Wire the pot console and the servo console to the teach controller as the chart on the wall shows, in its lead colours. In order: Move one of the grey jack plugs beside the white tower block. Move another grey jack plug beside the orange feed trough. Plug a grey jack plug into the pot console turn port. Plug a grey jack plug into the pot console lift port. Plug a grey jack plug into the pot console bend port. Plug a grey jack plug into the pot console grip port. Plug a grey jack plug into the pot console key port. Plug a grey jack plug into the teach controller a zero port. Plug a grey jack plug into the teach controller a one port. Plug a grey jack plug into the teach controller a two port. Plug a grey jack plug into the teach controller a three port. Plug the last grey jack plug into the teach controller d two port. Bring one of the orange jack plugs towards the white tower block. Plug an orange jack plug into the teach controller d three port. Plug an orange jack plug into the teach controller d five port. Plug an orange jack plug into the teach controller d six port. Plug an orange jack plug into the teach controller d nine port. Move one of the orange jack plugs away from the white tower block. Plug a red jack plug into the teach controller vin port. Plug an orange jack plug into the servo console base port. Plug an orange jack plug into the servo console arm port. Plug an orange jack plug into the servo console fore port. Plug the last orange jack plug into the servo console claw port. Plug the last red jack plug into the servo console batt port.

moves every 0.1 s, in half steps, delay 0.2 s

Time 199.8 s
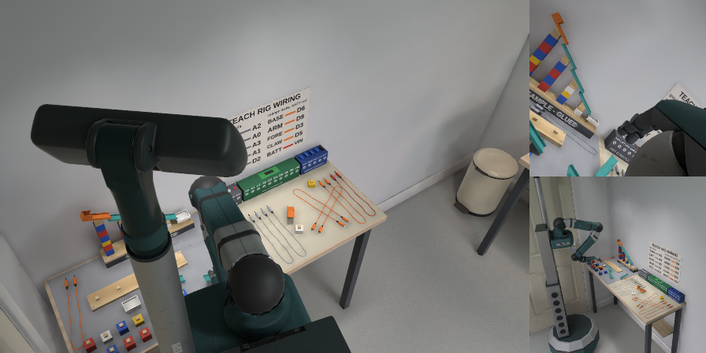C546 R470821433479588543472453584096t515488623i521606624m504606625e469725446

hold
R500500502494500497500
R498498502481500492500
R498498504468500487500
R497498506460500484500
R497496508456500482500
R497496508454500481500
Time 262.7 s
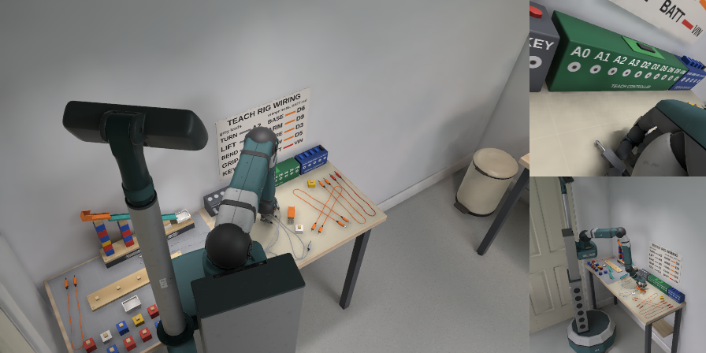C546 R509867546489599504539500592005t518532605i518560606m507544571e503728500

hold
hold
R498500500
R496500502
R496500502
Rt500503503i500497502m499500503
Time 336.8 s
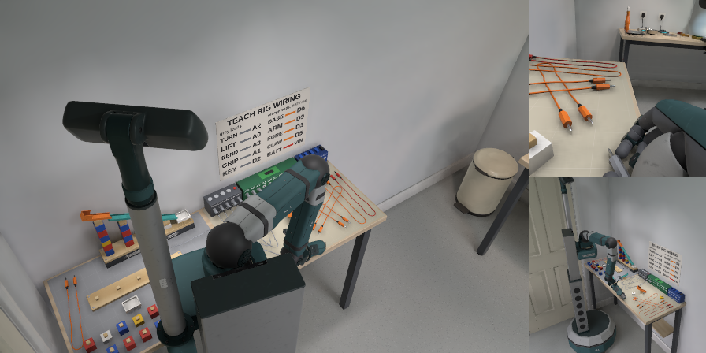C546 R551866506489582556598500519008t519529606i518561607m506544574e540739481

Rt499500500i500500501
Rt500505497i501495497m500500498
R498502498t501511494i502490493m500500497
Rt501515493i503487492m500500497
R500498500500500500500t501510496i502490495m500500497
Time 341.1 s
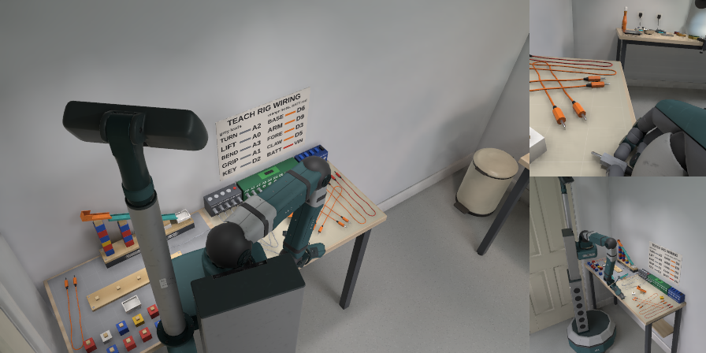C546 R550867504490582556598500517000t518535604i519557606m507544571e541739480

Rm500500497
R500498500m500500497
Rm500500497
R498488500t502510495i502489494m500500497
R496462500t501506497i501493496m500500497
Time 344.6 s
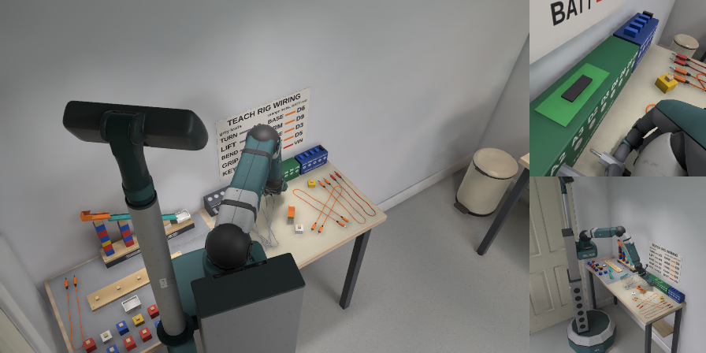C546 R513857566456589514578530555000t519536606i519556608m507545563e504726499

R500498500500500500500
hold
hold
R497500506498498500500
R493500511496498500500
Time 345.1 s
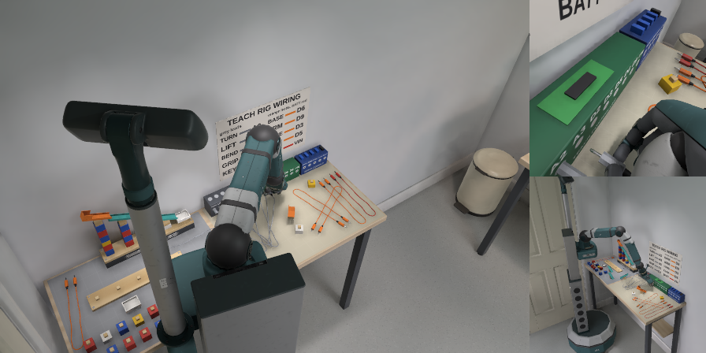C546 R513857566456589512577531556000t519536606i519556608m507545563e504726499

R491500513496498500500
R491500513498498500500
R491500513500498500500
R491500513
hold
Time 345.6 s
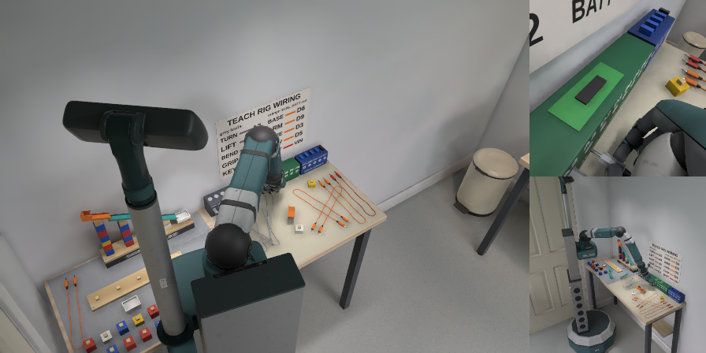C546 R511857569456589509576532557000t519536606i519556608m507545563e503728499

Rt501508496i502491495
Rt501510495i502490494
Rt502511495i503488493
R498500502t502514493i503486491
R495500509498500502500t502515492i503485490
R491500513498502502500
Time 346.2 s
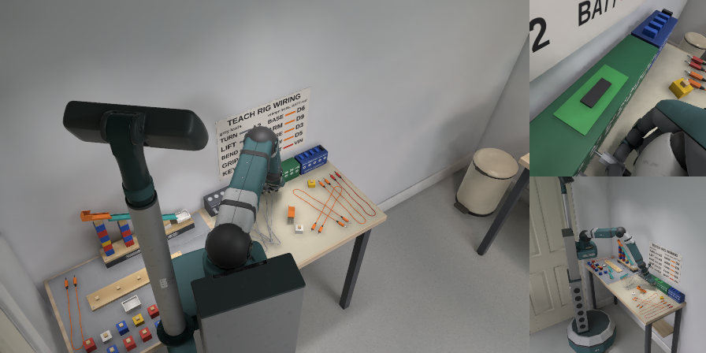C546 R510857570455589509576532557000t519536606i518556608m507545563e503728500

R490500515498502502500
R490498515
R490498515
R491498513
hold
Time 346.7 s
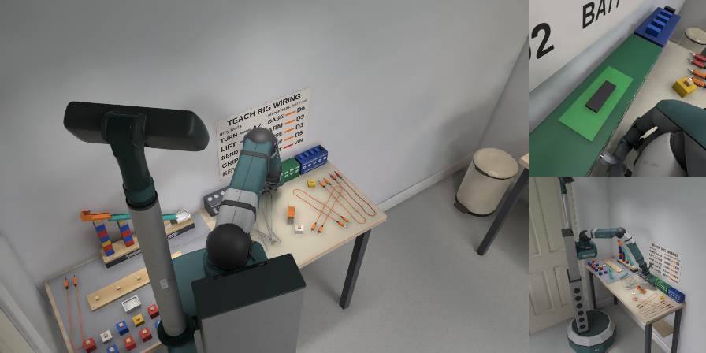C546 R509858572454588509576534555000t517537606i519557608m507545563e502730500

hold
hold
R500500502500500500500
R504500496t503511494i502488492
Rt501504498i500496497
R502498496500500500500t499499500i500501500
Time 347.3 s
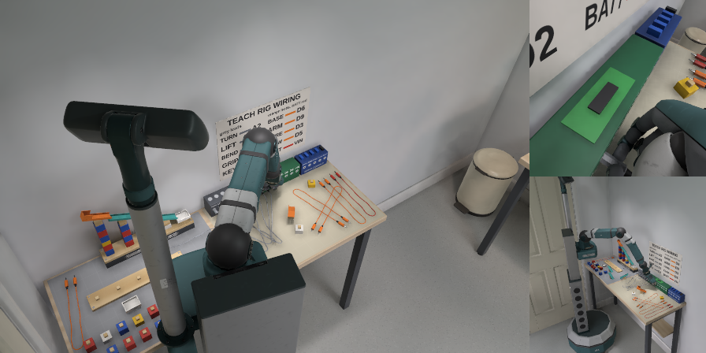C546 R509857572454588509576534555000t518536606i519556608m507545563e502729500

R510486495500502500500t499497500i500503500
R521470488500504500500t499495500i500505500
R527452471502506500500t499493499i499509500m500499505
R521444454t500494500i499506500m500499506
R482458442502492496500t500497501m500500506
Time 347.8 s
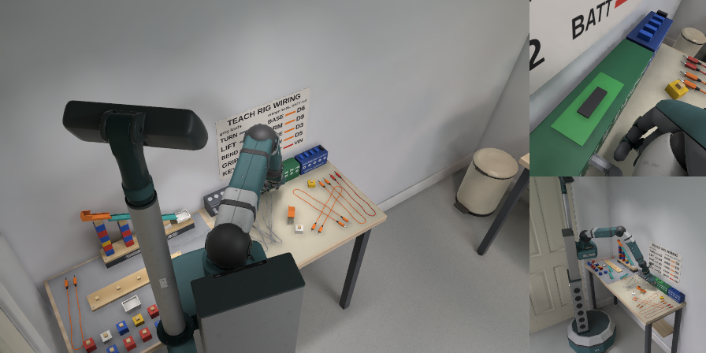C546 R512852569454588511578534553007t517532606i518562608m507545564e504723498

R433480435503480494500m500500506
R406496432505472491500m499500505
R400498432507466491500i500499500m499499504
R400500432507464489500t500501500
R398500432509462489500m500500501
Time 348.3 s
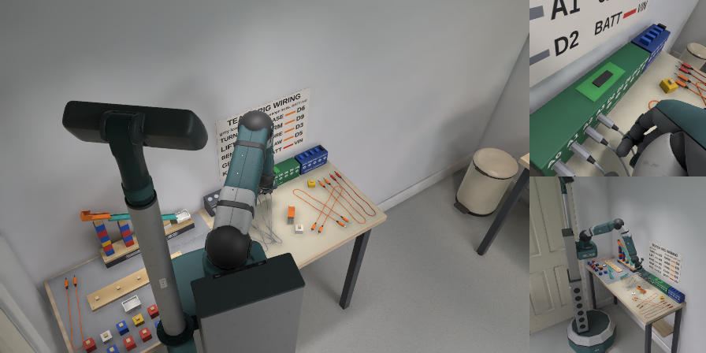C546 R495846550459591506567525570011t517529607i518565608m506543573e497709496

R396500433509462489500i500499500
R394500433509460489500
R394500433509458491500t500502499i500497499m500500499
R394500433511458491500t500500499i500499500m500500501
R396504433511458491500t500502499i500498499m501500500
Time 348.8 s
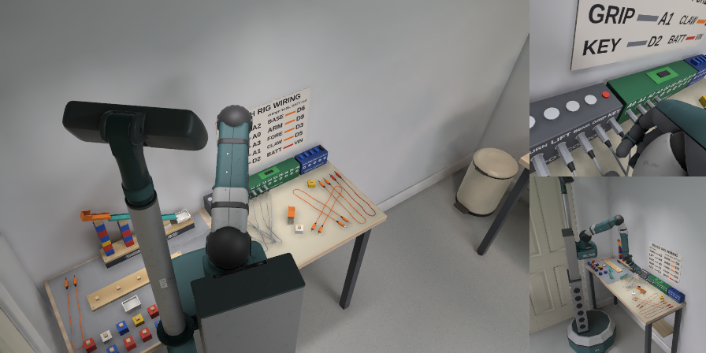C546 R470846532468595501539513591008t517530606i518563608m506543573e481706495

R396510431511456491500t500499500i500500501m500500501
R398522432509458493500t500501500i500498499m500500499
R403534436510460495500t501504499i501496498m500500497
R416540445508466497500t500501501i500500499m500500501
R435540457506474497500i500501501
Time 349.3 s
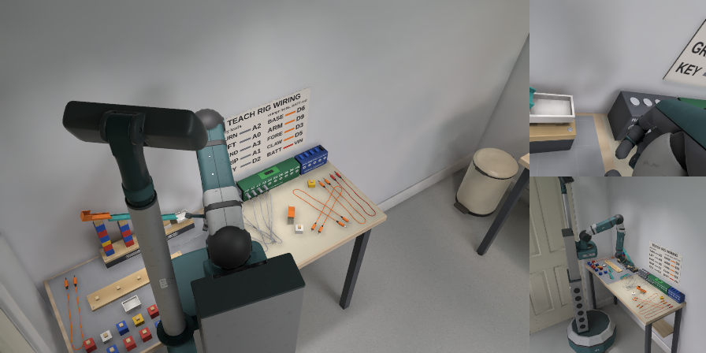C546 R446851515475597499503502600004t518533605i518561606m506543572e461712495

R461526474502486500500t500498501
hold
hold
R498500500500500500500
R496502500
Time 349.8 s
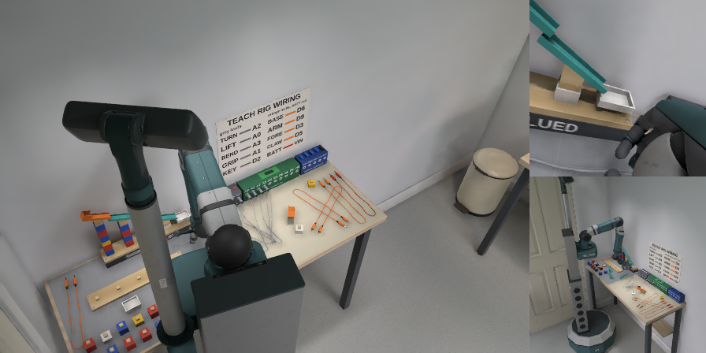C546 R439856511476597498494500600007t518531607i518563608m506543575e453718494

R486514499501504506500
R475528497499508512500
R467538495500510516500
R467540495500510516500
R479536496499506510500
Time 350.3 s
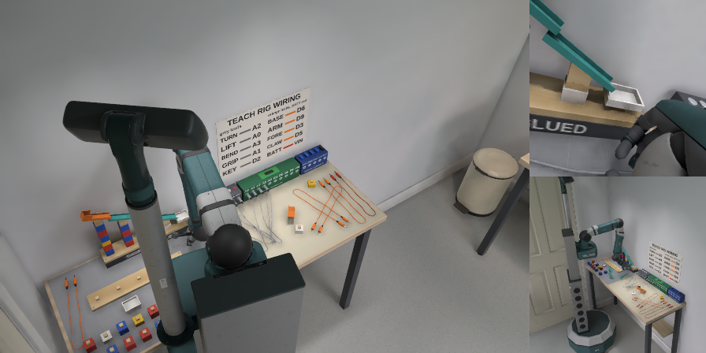C546 R433862510467595500499500600007t518531607i518563608m506543575e449724494

R492530497500502504500
R498516500
R500506500
hold
Rt500505500i500495500
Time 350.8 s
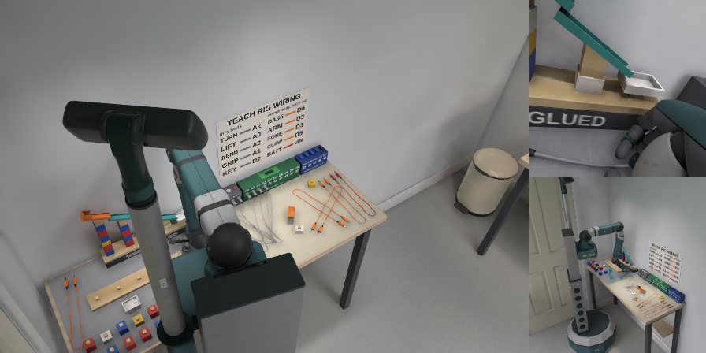C546 R431867510464593500501500600007t518531606i518563608m506543575e447732495

hold
Ri501495500
R500500500i501495500
Ri501495500
Rt499496500i500495500
Rt500500499i500498499m500500499
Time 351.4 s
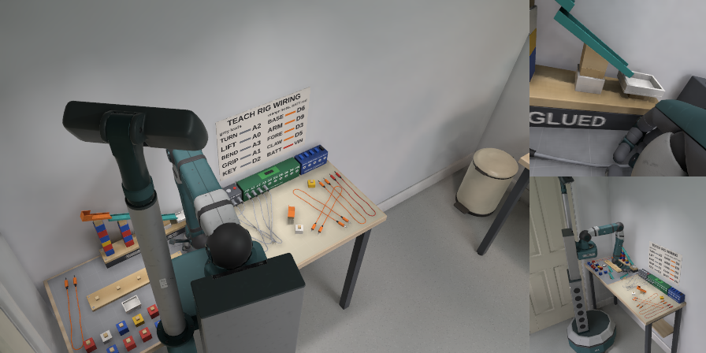C546 R431867510464593500501500600000t518536606i519556608m506543575e447732494

Rt501505498i501495497m500500497
Rt501508497i501494496
R506498501500496496500t501509496i502493496m500500497
R520494502502488486500t500508496i501493496m500500497
R530490501504480477500t500508496i501493496m500500497
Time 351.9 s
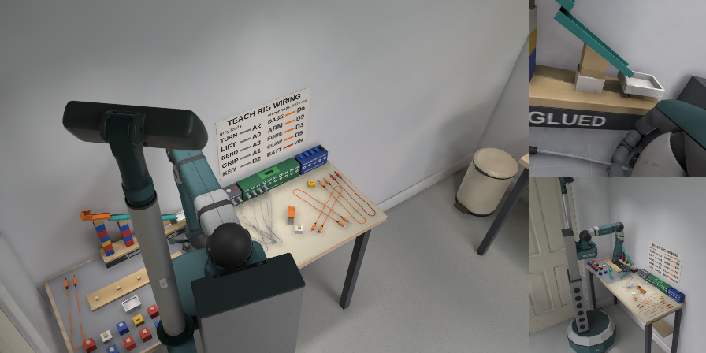C546 R431867510465593500500500600000t518538605i519551606m506543572e447731495

R538492500503476474500t500509496m500500497
R540492500503476474500i498493496m500500497
R540492502503478475500t501510495i502492495m500500497
R540494502504480477500i502491495m500500497
R542496502504482479500t501510494i502490494m500500497
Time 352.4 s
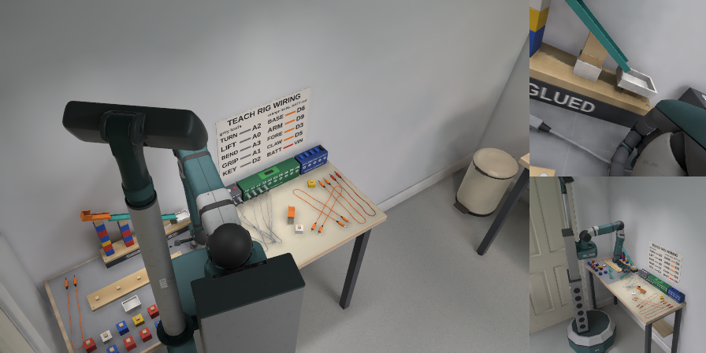C546 R441865510485599499482499598000t518539605i520550607m506543567e453726496

R542496500504484479500t501511494
R542496500506484481500t501512493i502489493m500501498
R542496500506486481500t501513493
R542496500506486481500i503488492m500501499
R532496503504490485500t501514492m500501499
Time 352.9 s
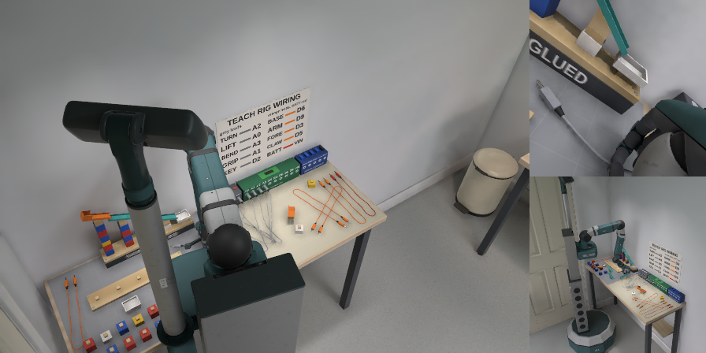C546 R453864510505600503465499594000t518539606i520550607m507544563e460724498

R516498502i503487491
R506500499500498498500t502514491
hold
Rt502515491i503486491
Ri503486490
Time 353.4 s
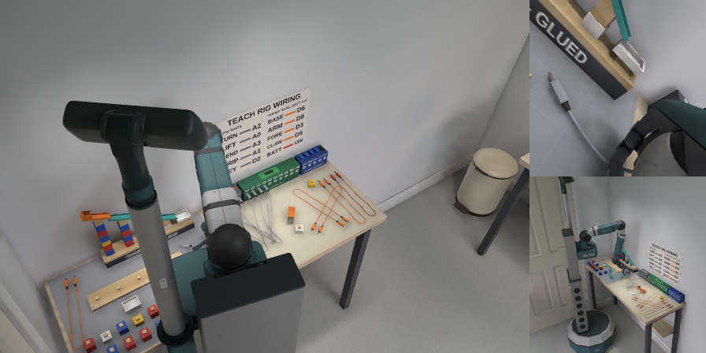C546 R458863510511599505461500592000t518539606i519550607m507545562e463724499

Rt502513492i503489492m500500501
Rt501504496i501499496m500499505
Rt500493500i499511500m500499509
Rt499489502i498514501m500499507
Rt499487503i497515501m500500506
Rt500493501i499508500m500500504
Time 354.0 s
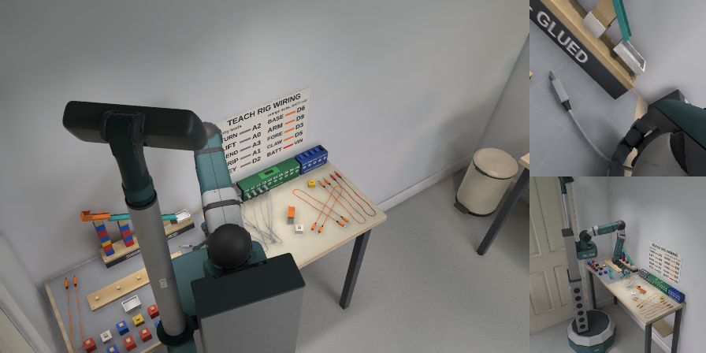C546 R458863510511599505461500592006t518532607i518561608m507544570e463724499

Rt500498499i500502500
hold
R496492498500502502500
R487478495498502504500
R477472492497510512500
R465474492494522523500
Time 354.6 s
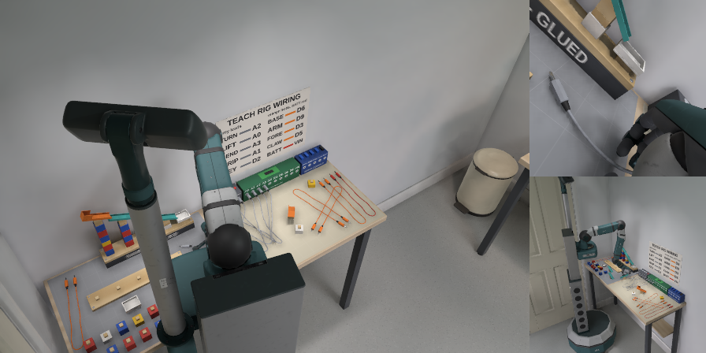C546 R457862510510599505461500592012t517528606i518566608m507544574e462722498

R459480492493530531500t500501500
R457482493491534533500
R459484492491532533500
R463486492493528529500
R473490493494518521500
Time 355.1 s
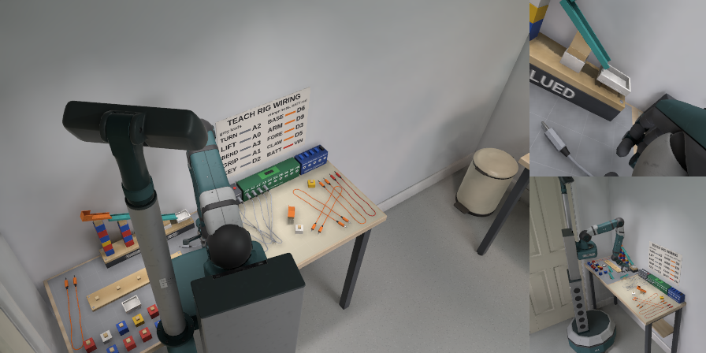C546 R446855508485599499486499599011t517529606i518566608m507544574e456717495

hold
R496500500500502502500
R500500500
hold
hold
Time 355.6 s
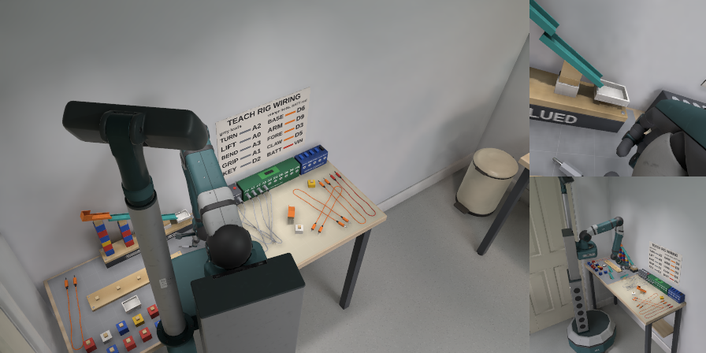C546 R442854507476597499495500600011t517529606i518566608m507544574e454717494

hold
hold
hold
hold
hold
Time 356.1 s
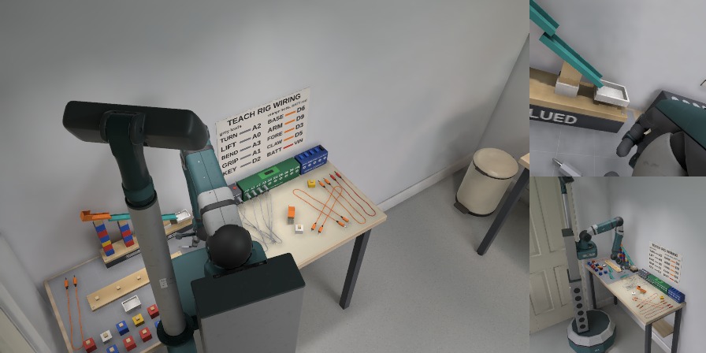C546 R442854507476597499495500600011t517529606i518566608m507544574e454717494

hold
hold
hold
hold
hold
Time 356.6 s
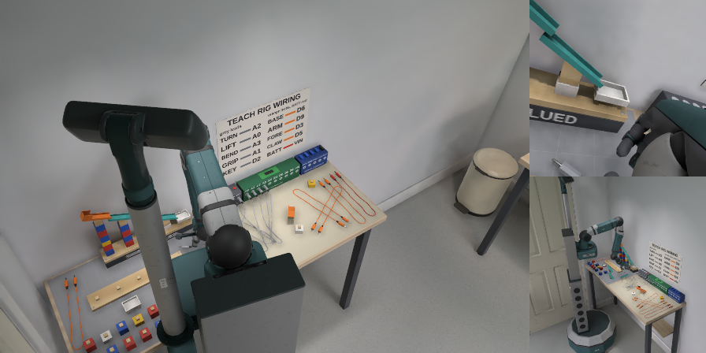C546 R442854507476597499495500600011t517529606i518566608m507544574e454717494

hold
hold
hold
hold
hold
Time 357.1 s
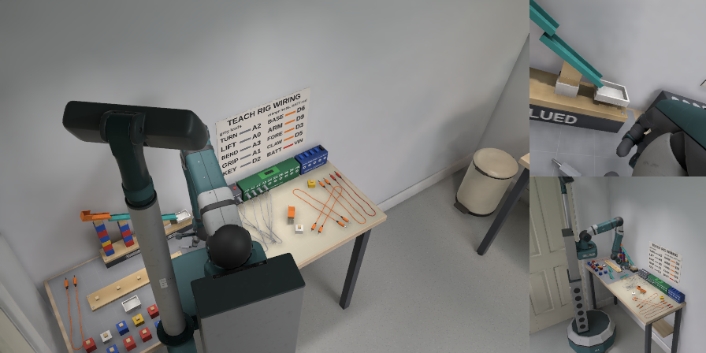C546 R442854507476597499495500600011t517529606i518566608m507544574e454717494

hold
hold
hold
hold
hold
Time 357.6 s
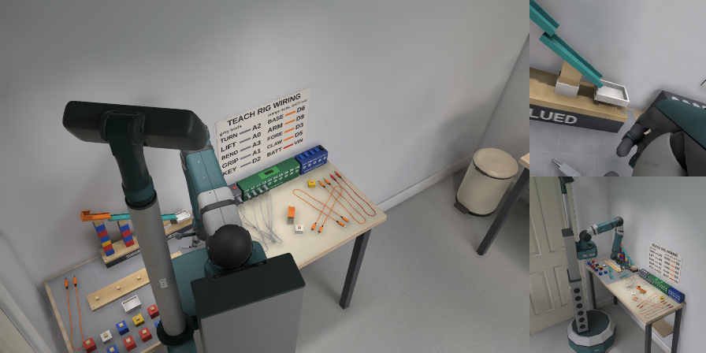C546 R442854507476597499495500600011t517529606i518566608m507544574e454717494

R488512497502490496500
R475526495501480490500
R465538492502472486500
R463540492502470486500
R471540491503476488500
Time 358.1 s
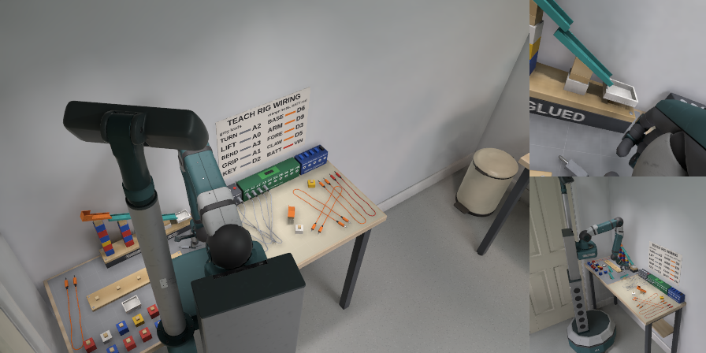C546 R438859506482598497483500598011t517529606i518566608m507544574e450721494

R483536494501486494500
R494526497
R498512500t500504500i500495500
R500504500500500500500
Rt500504500i500495500
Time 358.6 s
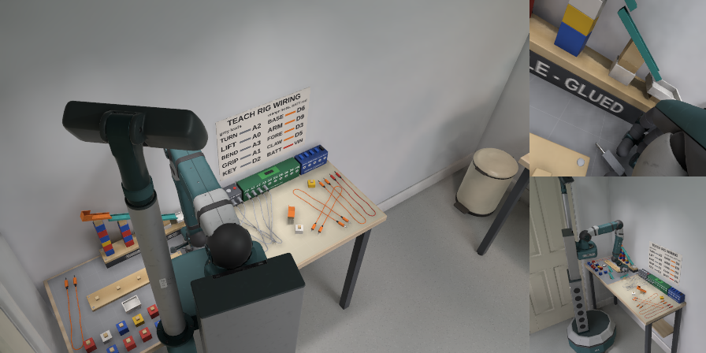C546 R434867505488599496471500596010t518529606i518565608m507544574e446728493

R502502502i501495500
R504502502500502500500t500502500i501495500
R504502502t500502500i501495500
Rt500498500i500499500
Rt500504497i500495497m500500499
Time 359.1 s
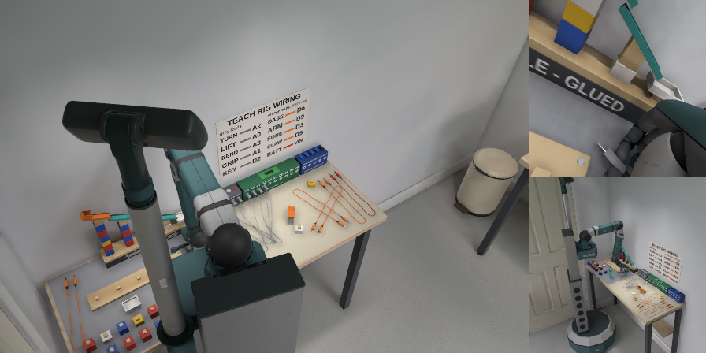C546 R435867505488599497472500596002t518533606i519558608m507544574e446728494

Rt501511494i502490493m500500497
Rt502515492i503487492
Rm500500497
Rt502514493i502487493m500500497
Rm500500497
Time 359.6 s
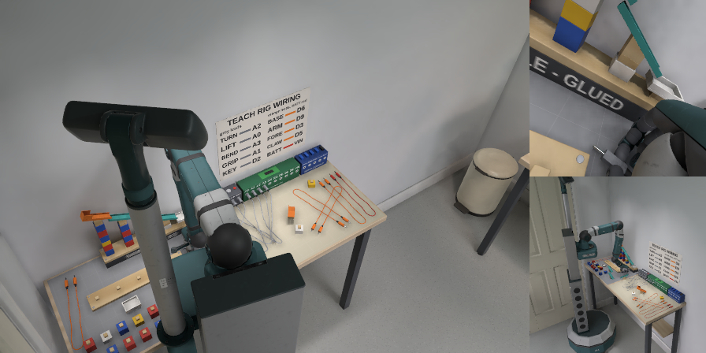C546 R435867505488599496472500596000t518535604i519555606m507544571e446728494

R500498500m500500497
Ri502486492m500500497
R500498500
R500498500m500500497
R500496500
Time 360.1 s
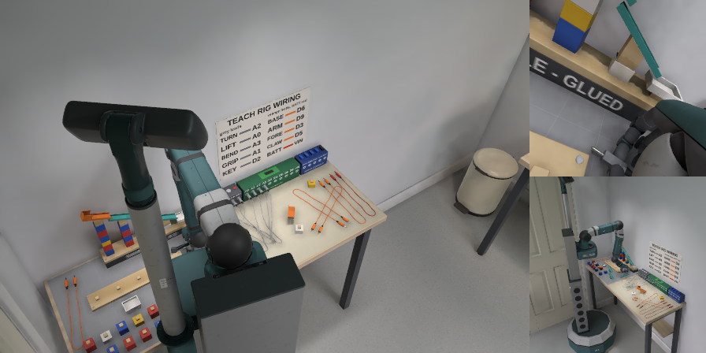C546 R435867505488599497472500596000t517536605i520555607m507544567e446728494

hold
R502480500m500501498
R500454500
R500428500
R498412502
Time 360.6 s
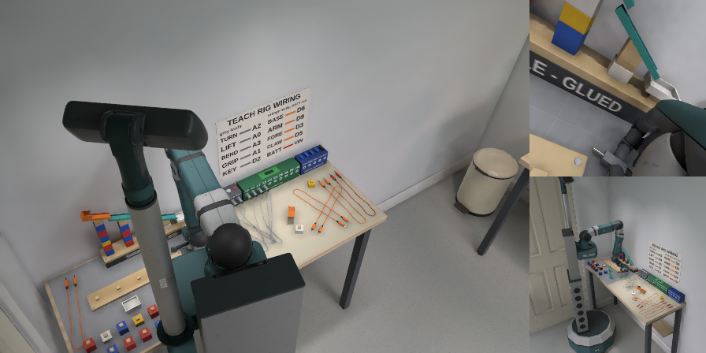C546 R435864505488599497472500596000t517536605i519555607m507544563e447723493

R496404504
R497400506
R497398506
R497396506
R512404517500504500500
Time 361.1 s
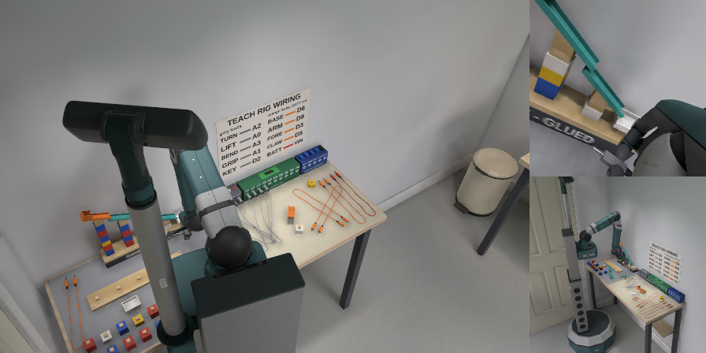C546 R434840506488599497472500596000t517536605i519555607m507545563e451697484

R533418531500512500500
R557446546498520500500
R577476558498524500500
R587498565500526500500
R591506565500526500500
